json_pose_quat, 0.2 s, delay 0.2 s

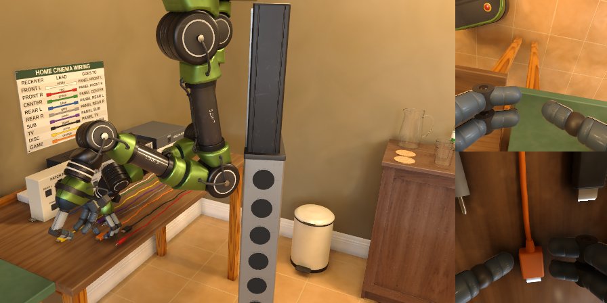R 414 30 3, -1 10 -100, -94 35 5, 29, tips 0 -24 130, 12 22 130, -12 22 130. L 313 404 243, 12 -6 -99, 30 96 -2, 18, tips 0 18 129, 12 -17 131, -12 -17 131. Base. Camera -78 1144 726, 6 -94 -33, -100 -7 3
{"right": {"position": [0.414, 0.030, 0.003], "rotation": [0.022, -0.569, 0.821, 0.044], "gripper": 0.029, "thumb": [0.000, -0.024, 0.130], "index": [0.012, 0.022, 0.130], "middle": [-0.012, 0.022, 0.130]}, "left": {"position": [0.313, 0.404, 0.243], "rotation": [0.062, 0.149, 0.987, -0.020], "gripper": 0.018, "thumb": [0.000, 0.018, 0.129], "index": [0.012, -0.017, 0.131], "middle": [-0.012, -0.017, 0.131]}, "base": [0.000, 0.000, 0.000]}

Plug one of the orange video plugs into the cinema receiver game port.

{"right": {"position": [0.415, 0.034, 0.003], "thumb": [0.000, -0.024, 0.129]}}
